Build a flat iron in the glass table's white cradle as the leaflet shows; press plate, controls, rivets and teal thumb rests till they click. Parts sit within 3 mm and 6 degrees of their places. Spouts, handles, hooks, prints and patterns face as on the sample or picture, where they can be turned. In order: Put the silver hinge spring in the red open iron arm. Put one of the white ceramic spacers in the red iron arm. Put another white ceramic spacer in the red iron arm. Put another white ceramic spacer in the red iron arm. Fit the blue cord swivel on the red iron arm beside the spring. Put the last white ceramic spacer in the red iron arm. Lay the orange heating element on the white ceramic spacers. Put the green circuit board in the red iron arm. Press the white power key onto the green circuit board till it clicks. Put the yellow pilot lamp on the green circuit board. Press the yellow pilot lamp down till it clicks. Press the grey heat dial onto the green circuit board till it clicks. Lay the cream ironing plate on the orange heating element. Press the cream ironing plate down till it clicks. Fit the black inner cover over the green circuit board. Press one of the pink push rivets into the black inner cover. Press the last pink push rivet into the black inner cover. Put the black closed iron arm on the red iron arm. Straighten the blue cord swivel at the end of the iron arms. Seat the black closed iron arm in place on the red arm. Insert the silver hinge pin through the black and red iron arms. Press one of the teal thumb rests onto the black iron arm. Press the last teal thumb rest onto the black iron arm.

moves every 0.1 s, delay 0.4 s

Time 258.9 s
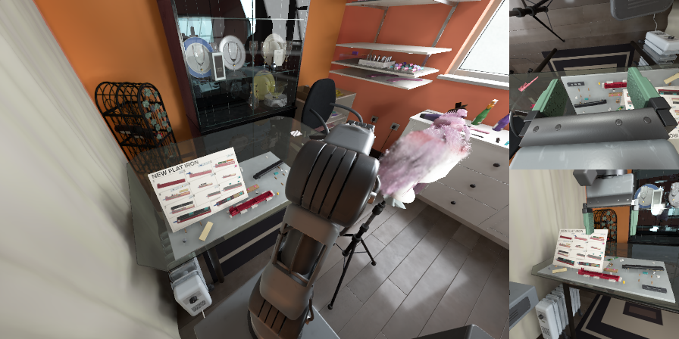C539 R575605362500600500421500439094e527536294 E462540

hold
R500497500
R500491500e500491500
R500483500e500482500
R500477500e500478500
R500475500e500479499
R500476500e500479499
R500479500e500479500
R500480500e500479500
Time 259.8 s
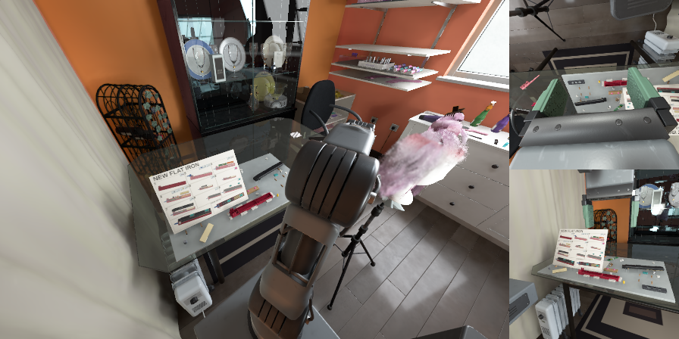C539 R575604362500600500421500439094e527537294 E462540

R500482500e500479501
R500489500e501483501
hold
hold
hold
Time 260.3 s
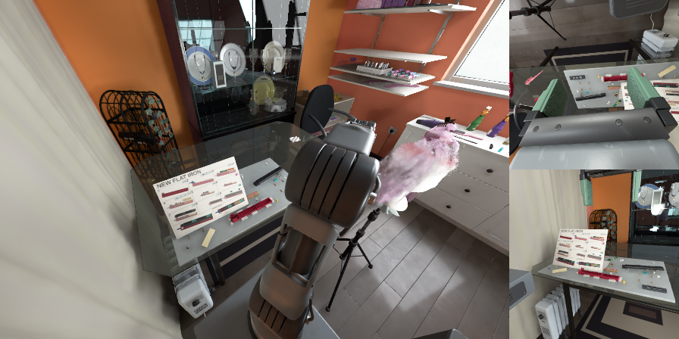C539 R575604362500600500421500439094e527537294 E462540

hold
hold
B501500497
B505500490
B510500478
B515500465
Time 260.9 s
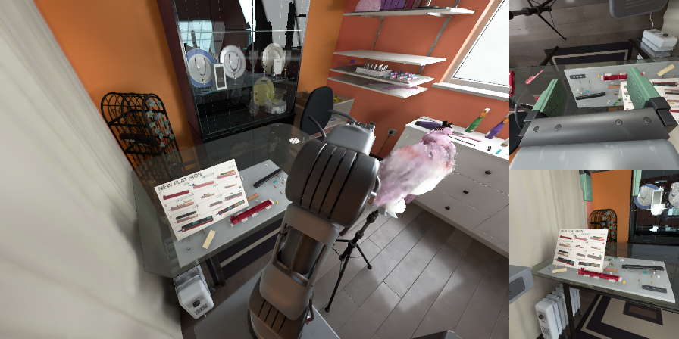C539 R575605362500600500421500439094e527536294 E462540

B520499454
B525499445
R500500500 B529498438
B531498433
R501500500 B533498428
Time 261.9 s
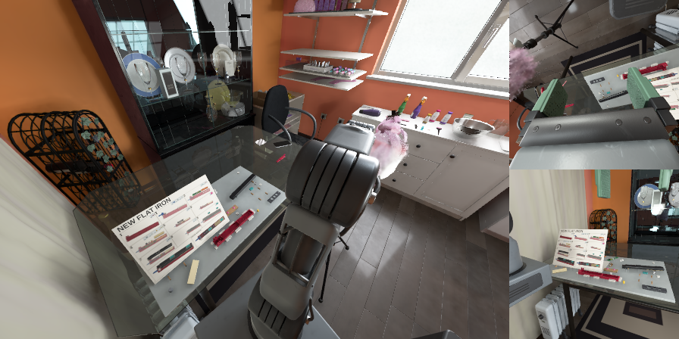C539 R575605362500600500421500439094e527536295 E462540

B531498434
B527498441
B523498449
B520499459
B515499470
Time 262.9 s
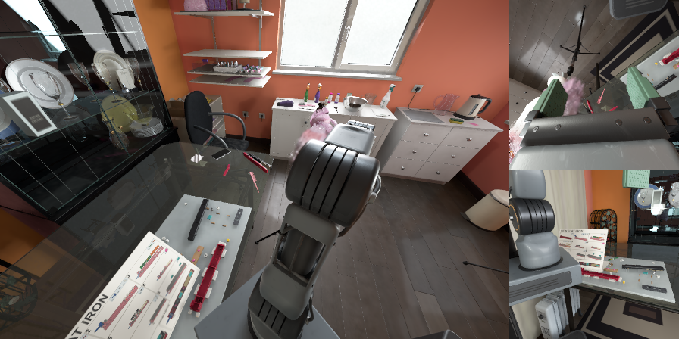C539 R575605362500600500421500439094e528536294 E462540

hold
R495502501500501500460 B500500500
R489506503500502500460
R480511507500503500460
R471516510500505500500
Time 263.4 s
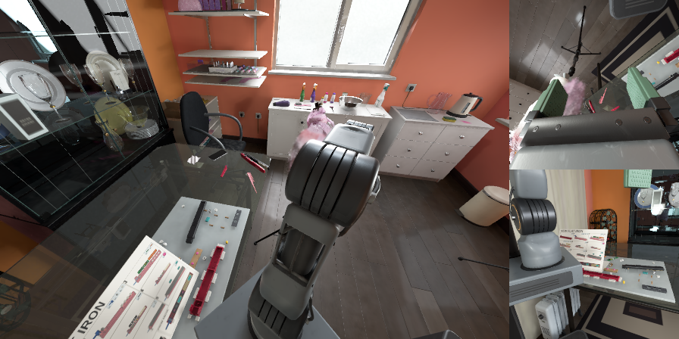C539 R575605362500600500421500439094e527536294 E462540

R460521513500506500460
R453525515500507500460
R450527516500508500461
R449527516500509501500
R449528516500509501500
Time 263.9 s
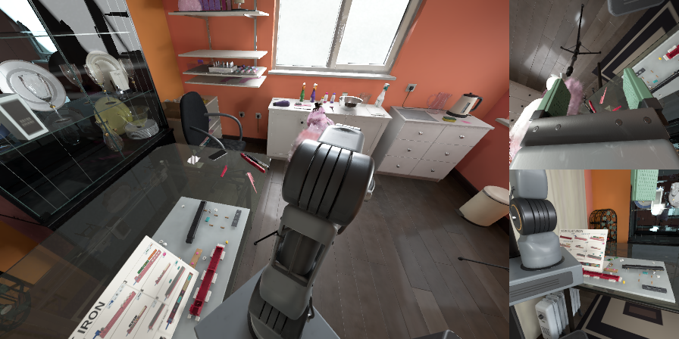C539 R566610365500600500418500443079e525536294 E462540

R449528516501508500500
R448528516501508500500
R449528516500509501500
R450528517500509501500
R450527517500508501500
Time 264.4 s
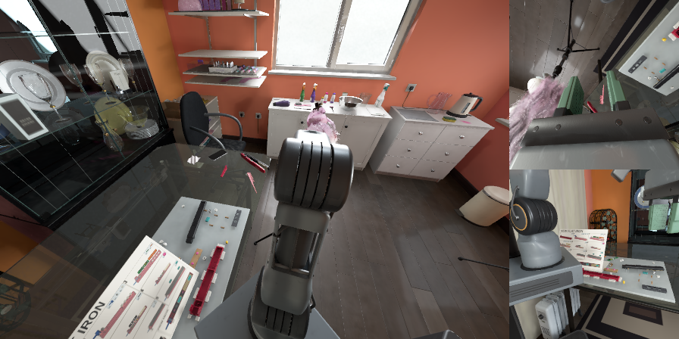C539 R540624373500600500410500456034e521537299 E462540

R448527517500508500500
R448528517501508500500
R449528517501508501500
R450527516500509501500
R448528517500509501500
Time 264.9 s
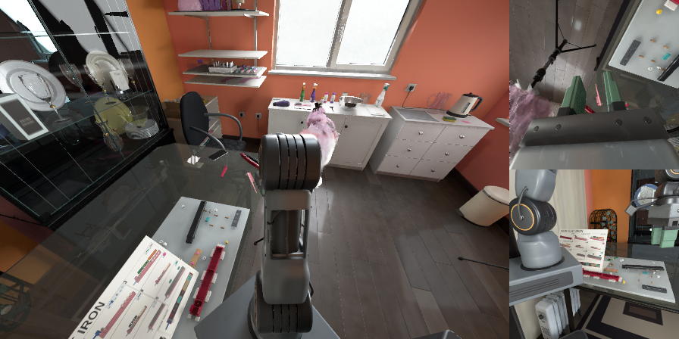C539 R512639382500600500404500470031e515541312 E462540

R449528517501508500500
R449528517501508500500
R449528517500508501500
R449528517500509501500
R449528517500509501500
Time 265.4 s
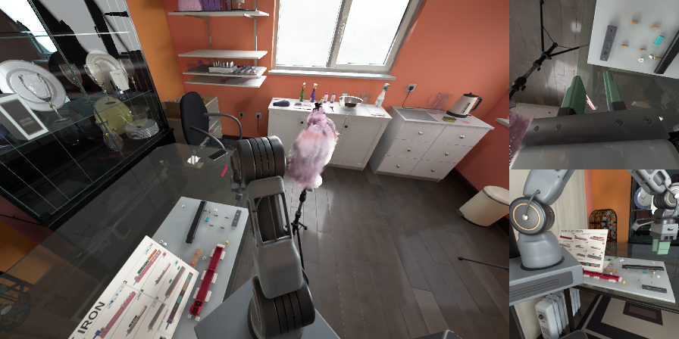C539 R485654390500600500401500486031e502552326 E462540

R449528517501508500500
R451528516501508500500
R460526513500507501500
R471524510500505501500
R485520506
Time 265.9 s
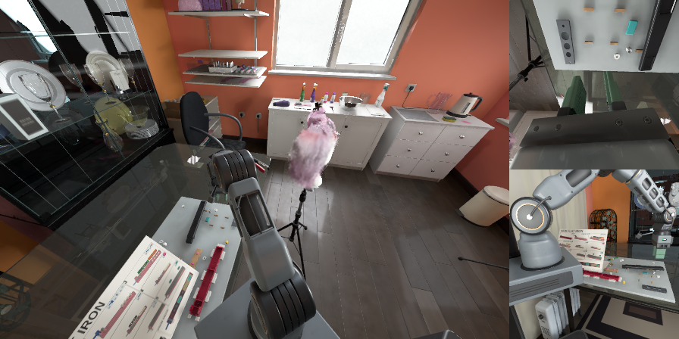C539 R457669399500600500400500502031e487570337 E462540

R496515503
R500507502
hold
R500500500
hold
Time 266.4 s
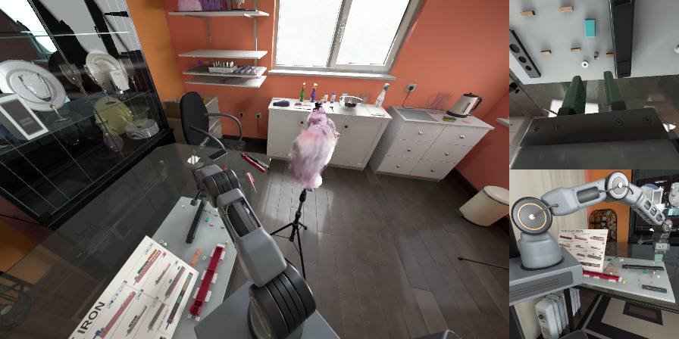C539 R438683405500600500401500512031e476590342 E462540

E502501
E517506
E546517
E580529
E610540
E627546
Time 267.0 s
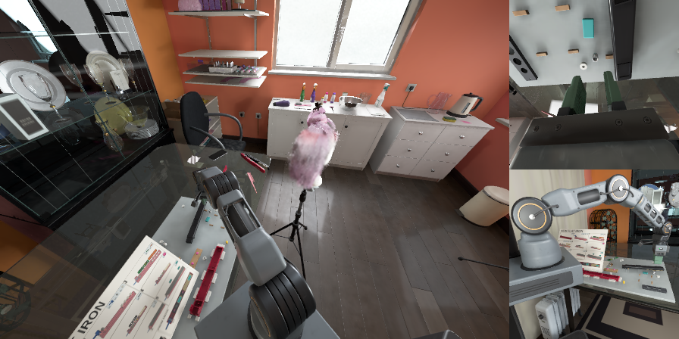C539 R439684405500600500401500512031e476592342 E462540

E629547
E614541
E585531
hold
hold
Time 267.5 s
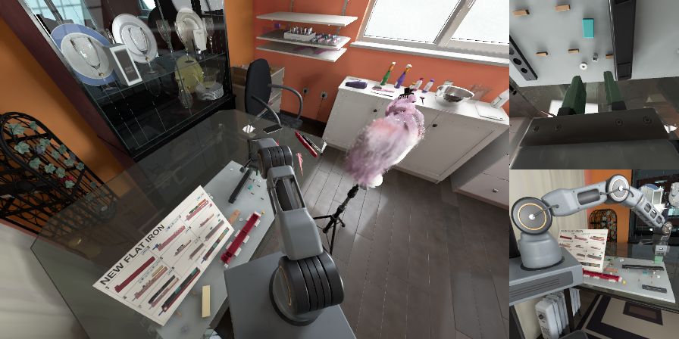C548 R517681418500600500415500552031e525589346 E487549

hold
hold
hold
hold
hold
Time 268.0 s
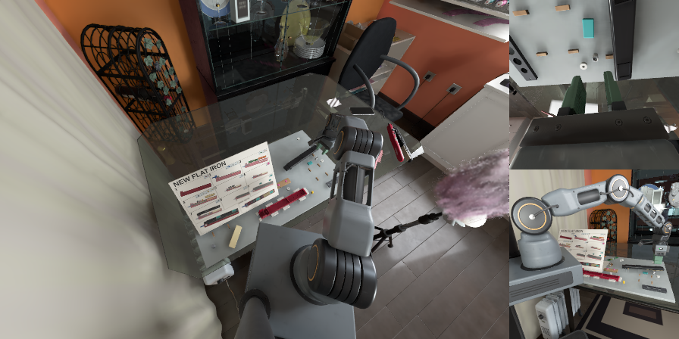C557 R594679398500600500444500583031e571586329 E511558

R500506501
R501513502
R502521503
R502526503
R502523502
R501516502
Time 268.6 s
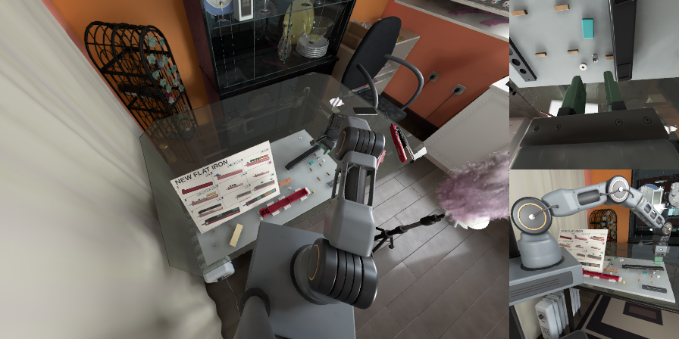C557 R595680398500600500445500584031e572587328 E512558

R501508501
hold
hold
hold
hold
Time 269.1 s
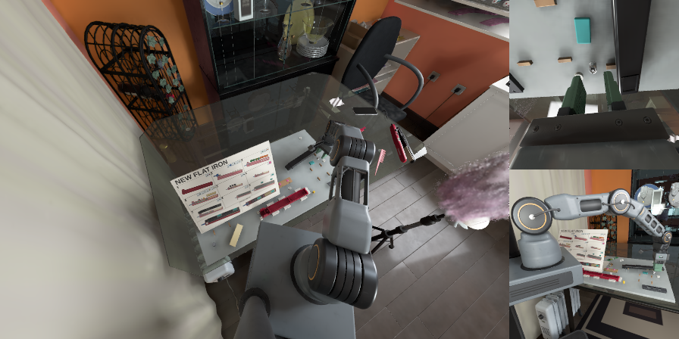C557 R596691399500600500445500584031e573597330 E512558

R500504501500500500495
R500509501
R500511500
R500509500
R500505500
hold
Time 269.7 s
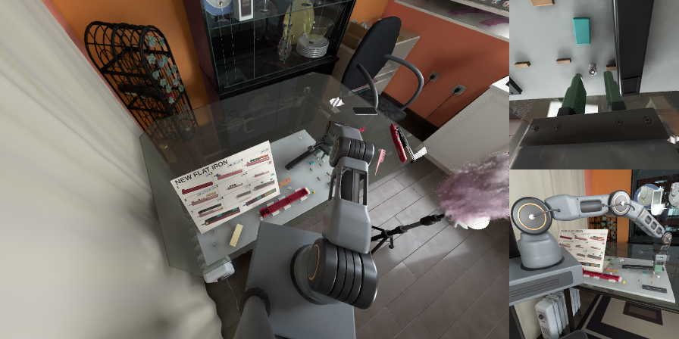C557 R596692399500600500445500584031e573598330 E512558

hold
R500500500500500500495
hold
R500500500500500500495
hold
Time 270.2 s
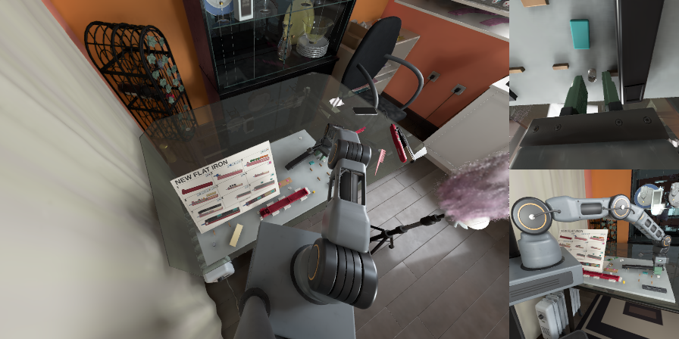C557 R596696399500600500445500584026e573602331 E512558

R500500500500500500495
hold
R500500500500500500497
hold
R500500500500500500497
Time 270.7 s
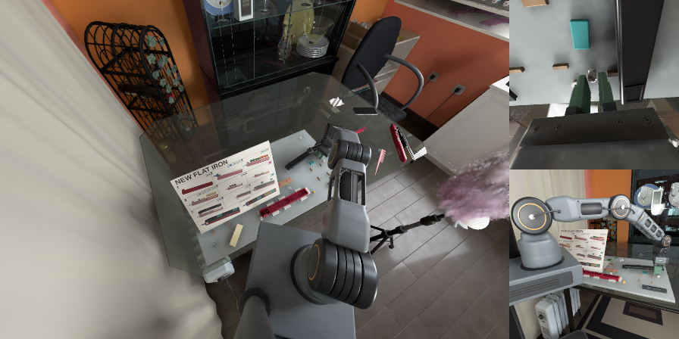C557 R596696399500600500445500584012e573602331 E512558

hold
R500500500500500500497
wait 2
R500495500
R499489499
R495484492500501500500
R489482484
R481485471500501500500
R473489460
R469491454500501500500
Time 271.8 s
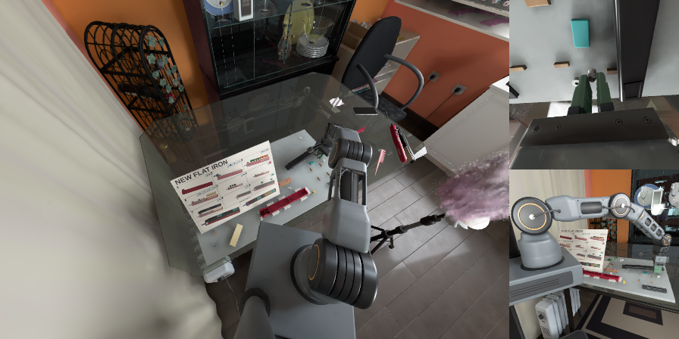C557 R596694399500600500445500584011e573600330 E512558

R468491452499502500500
R468492452499502500500
R466494453
R464495455499501500500
R463497456499502500500
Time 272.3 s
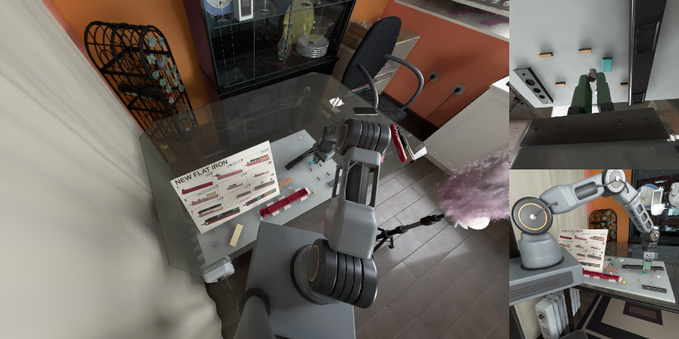C557 R585686382500600501447499585011e568575325 E512558

R461499458
R458500458499501501500
R457502461500502501500
R456504463
R455505465499502500500
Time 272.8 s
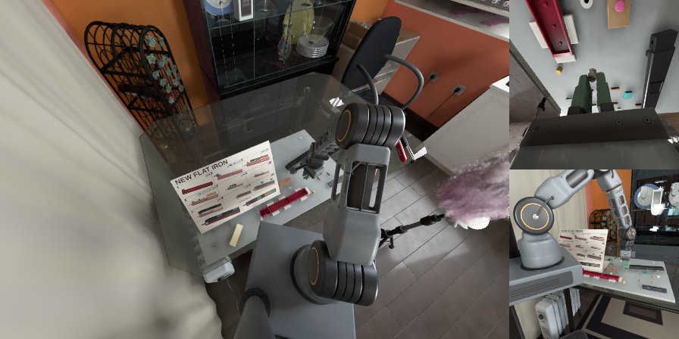C557 R566683358501600500450500586011e558559317 E512558

R454506466
R453507467
R455507468500501501500
R463508474500502501500
R472509480
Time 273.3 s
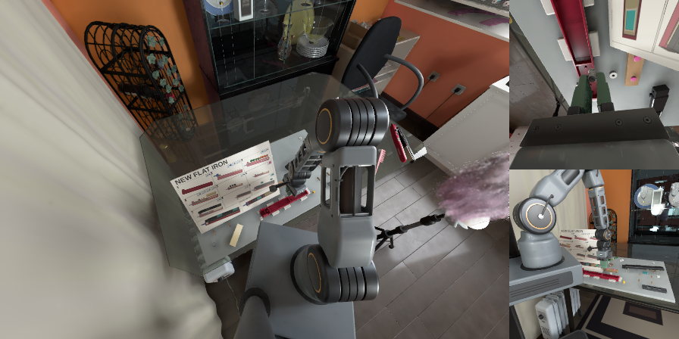C557 R543684337501600500452500588011e544553313 E512558

R483511489
R494510497
R499507501
R500502501
hold
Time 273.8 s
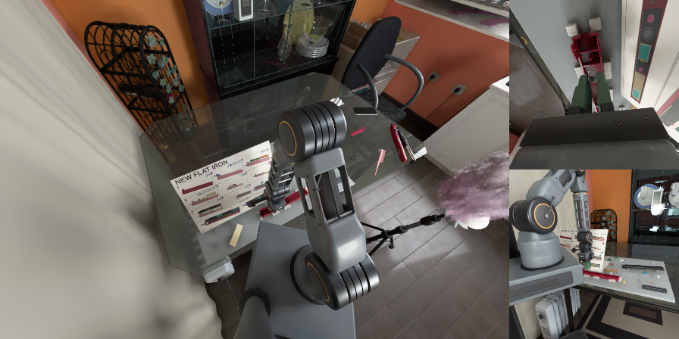C557 R522688321500600500454500589011e526554310 E512558

hold
hold
R501500501
hold
R501503500
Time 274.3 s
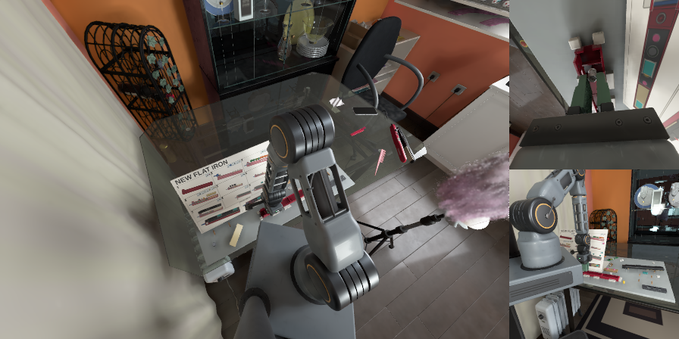C557 R520691321500600500454500589011e524557311 E512558

R501507500
R500508500
R500507500
hold
R500501500
hold
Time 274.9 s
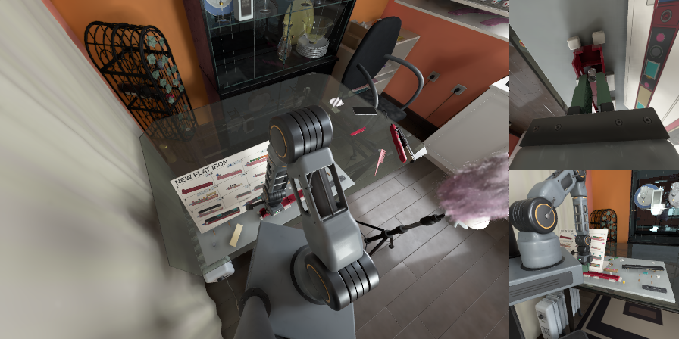C557 R521693321500600500454500589011e524558312 E512558

hold
R500500500500500500505
hold
hold
hold
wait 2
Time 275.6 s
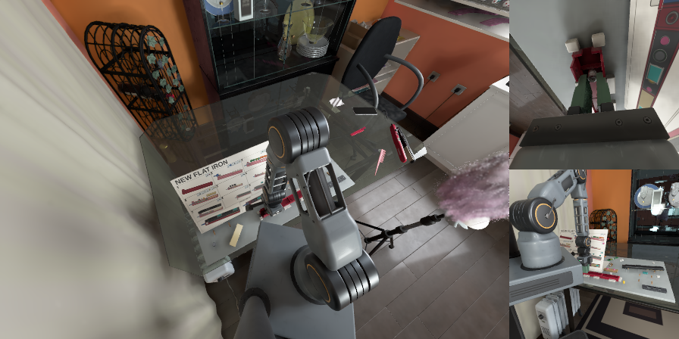C557 R520694321500600500454500589011e523560314 E512558

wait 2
R500494500
R501487500
R501476500
R502467501500498500540
R511462508497492500540
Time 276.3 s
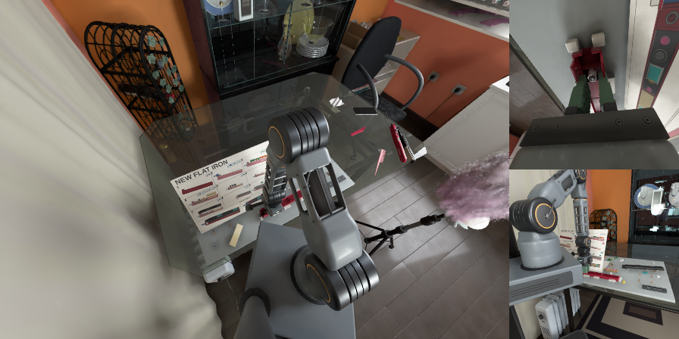C557 R520694321500600500454500589016e523560314 E512558

R521464518493484500540
R531478527489478500540
R537492532488473499535
R540500533488471499500
R540501533487471500500
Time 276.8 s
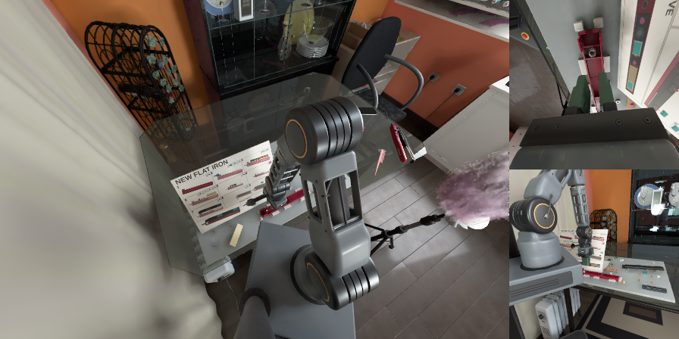C557 R524678323500600497447502585020e529548305 E512558

R541501534487471500500
R541501534488471499500
R541502534488471499500
R541502535487471499500
R541501535487471499500
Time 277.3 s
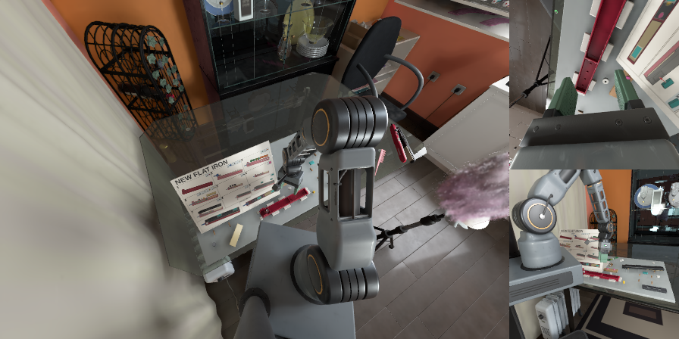C557 R544674340507597476413517546059e542550311 E512558

R541501535488471500500
R542501535488470500500
R541502535488471499500
R541502536488470499500
R541502536488470499500
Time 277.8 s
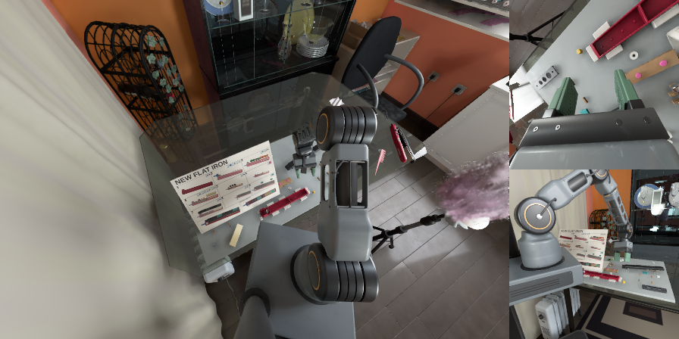C557 R566675358524589462403522490059e550563322 E512558

R542501536488470500500
R541502536488471500500
R538507535488473499500
R534514531490475499500
R522523520494483499500
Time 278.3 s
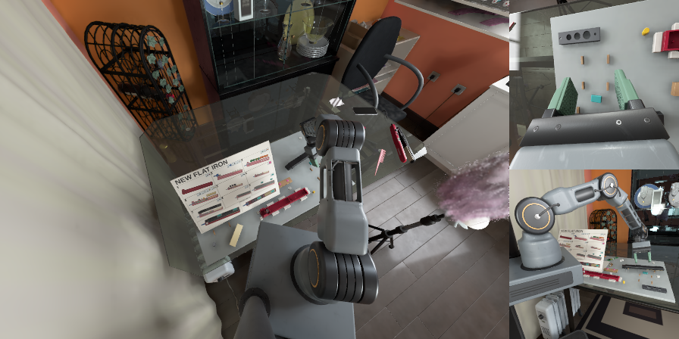C557 R588675377545581462424513437059e556580330 E512558

R509529509497492500500
R502525503
R501518501
R500509500
hold
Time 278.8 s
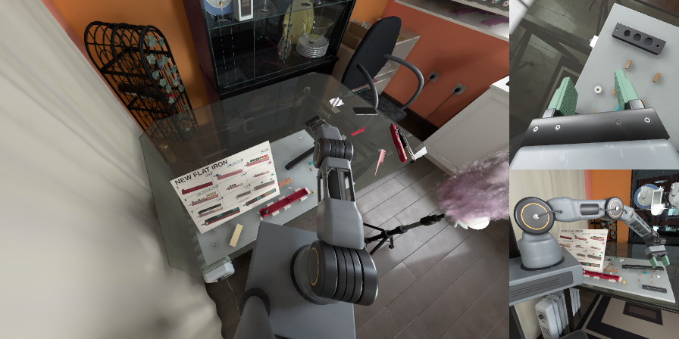C557 R604681392559574469454500411059e561602333 E512558

hold
hold
R500504500500500500497
R500508500500500500496
R500510500
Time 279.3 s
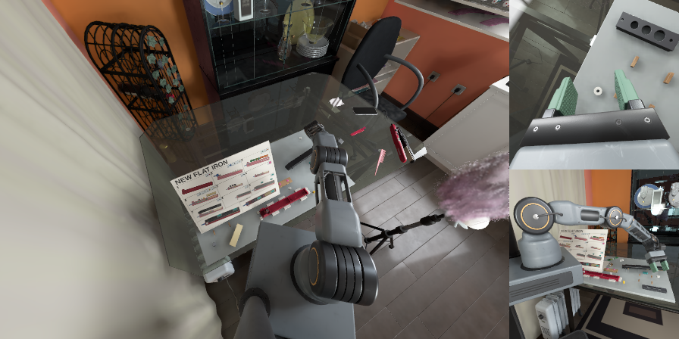C557 R605688392560574470455499411059e561611333 E512558

R500510500
R499510499
R500510500
R500509500500500500497
R500507500
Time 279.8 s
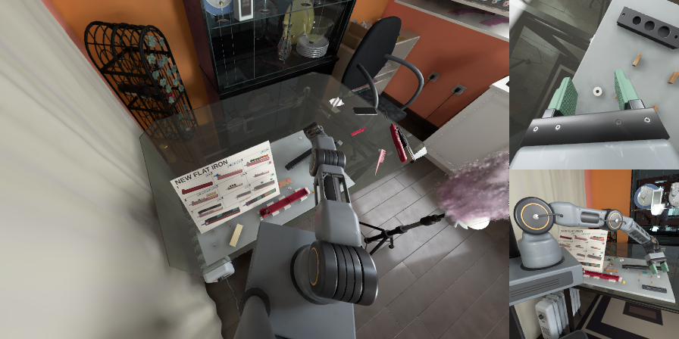C557 R605691392560574470455499411059e561615333 E512558

R500503500501500500497
hold
R500499500500500499497
hold
R500500500500500500497
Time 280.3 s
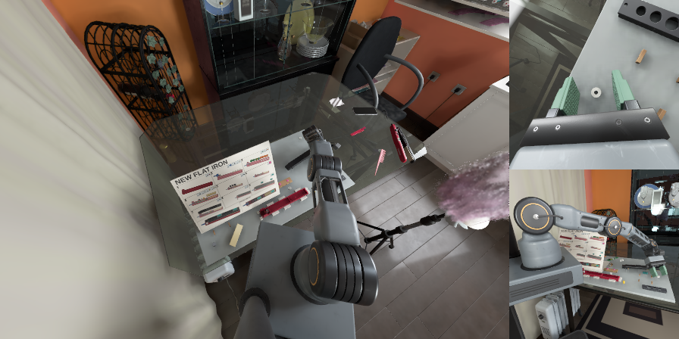C557 R604695392560574470455499411049e561622332 E512558

hold
R500500500500500500497
hold
R500500500500500500497
hold
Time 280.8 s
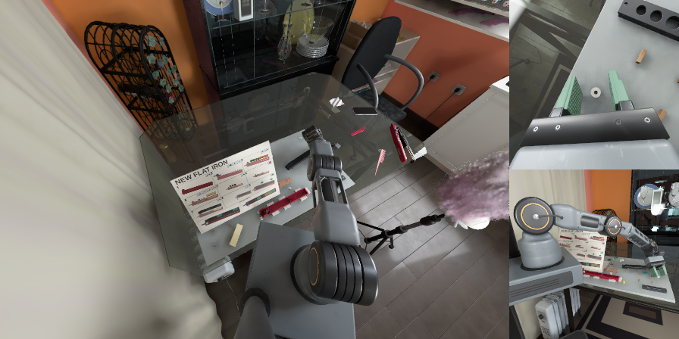C557 R604695392560574470455500411043e561621332 E512558

R500500500500500500497
hold
R500500500500500500497
hold
R500500500500500500497
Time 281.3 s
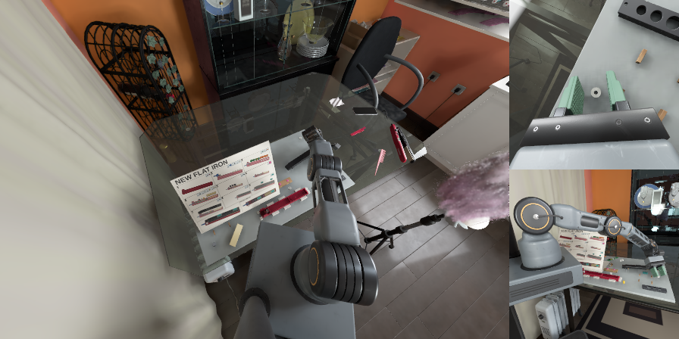C557 R604695392560574470455500411034e561621332 E512558

hold
R500500500500500500497
hold
R500500500500500500497
hold
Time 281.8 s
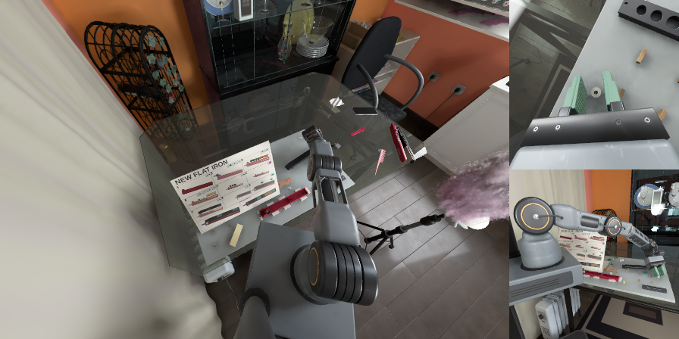C557 R604695392560574470455500411028e561621332 E512558

R500500500500500500497
hold
R500500500500500500497
hold
R500500500500500500497
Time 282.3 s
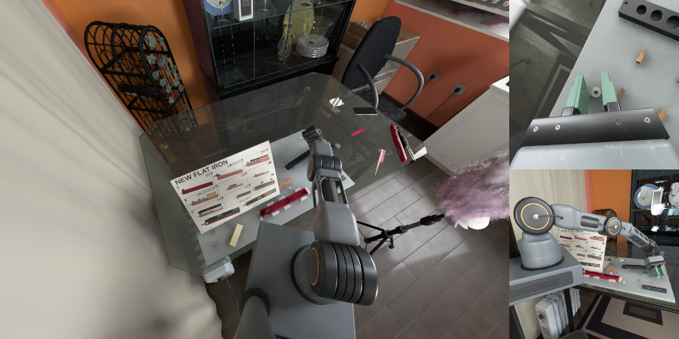C557 R604695392560574470455500411019e561621332 E512558

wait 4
R500495500
R499489499
R493483494500502500500
R483480488500505500500
R469482479500509500500
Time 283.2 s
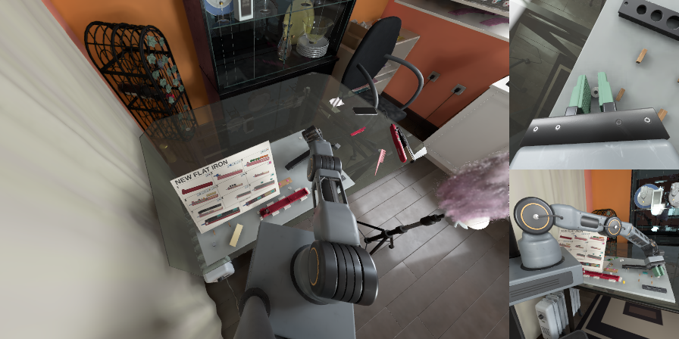C557 R604695392560574470455500411015e561622332 E512558

R458486471500512500500
R454488466500514501500
R453490463500514501500
R455493459499515500500
R458497455499515500500
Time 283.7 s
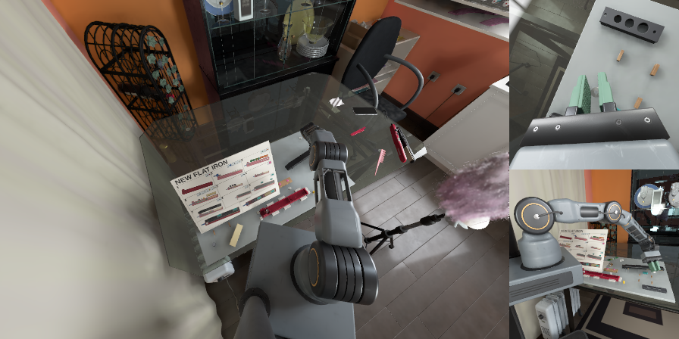C557 R597687387558574466449500414015e558604334 E512558

R463501452499515500500
R468505450500515501500
R471508448500515501500
R473510449499514500500
R478511457499512500500
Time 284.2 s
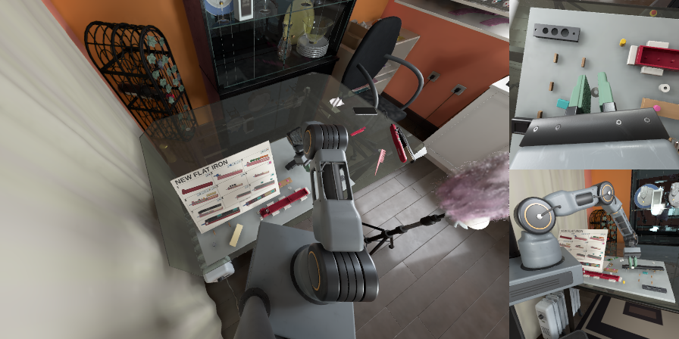C557 R573683366547574452429500430015e548584331 E512558

R484511467500509501500
R491512481500505501500
R497512494
R499508499
hold
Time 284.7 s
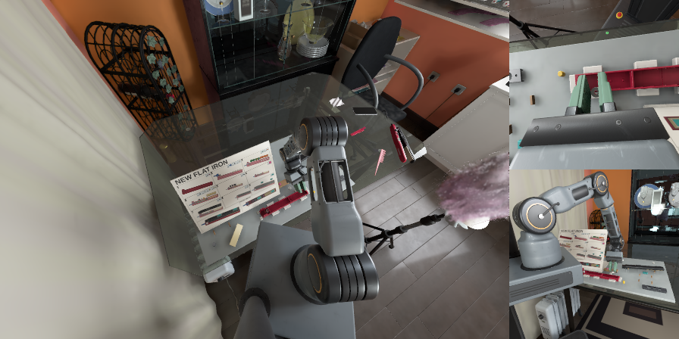C557 R558687340534574442414500450015e543576328 E512558

R500500500
hold
hold
R499501500
R498503499
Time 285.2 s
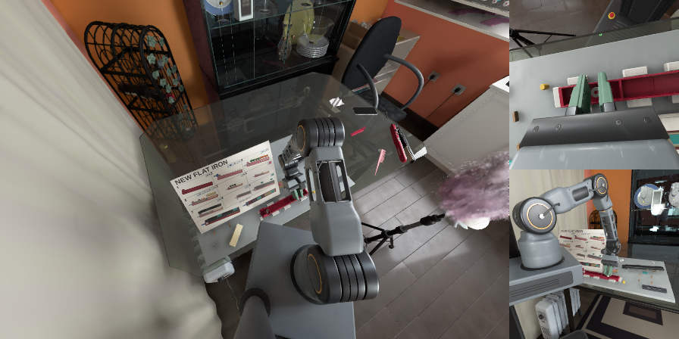C557 R555691335531574441411500454015e542577329 E512558

R498505499
R499505500
R500505500
R500505500
hold
R500501500
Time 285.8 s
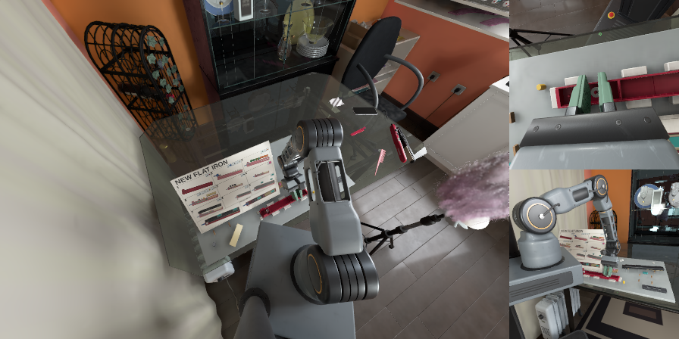C557 R555693334531574440411500454015e542578329 E512558

hold
hold
R501500500500500500505
hold
R500500500
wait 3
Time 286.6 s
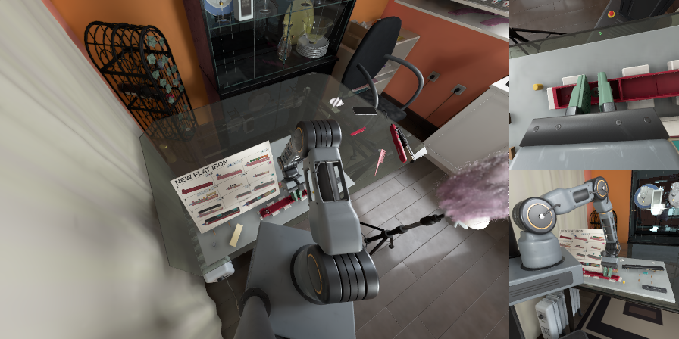C557 R555695335531574441411500454015e542580329 E512558

R500496500
R500490500
R500481501500501500500
R499474504500502500539
R493475515500506500500
R487482527500510500500
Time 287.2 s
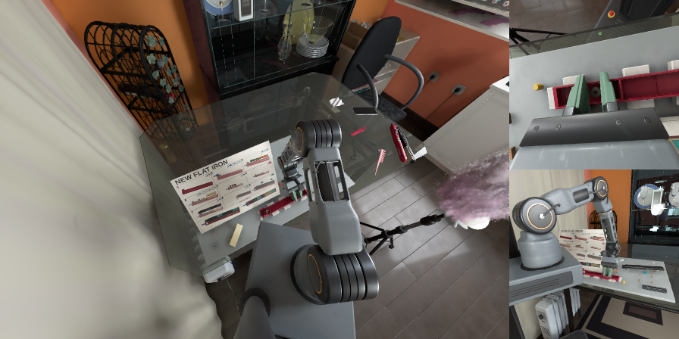C557 R555694335531574441411500454020e542580329 E512558

R487496528499510500500
R490508521499507500500
R495512511500504500500
R498511504
hold
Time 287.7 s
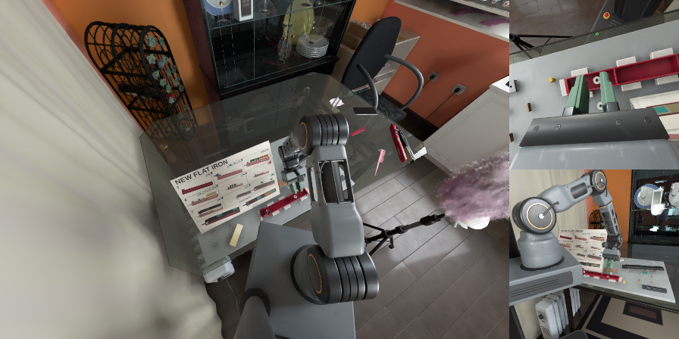C557 R552683341526575438408500462020e542574327 E512558

hold
hold
R500504500500500500497
R500509500
R500514500
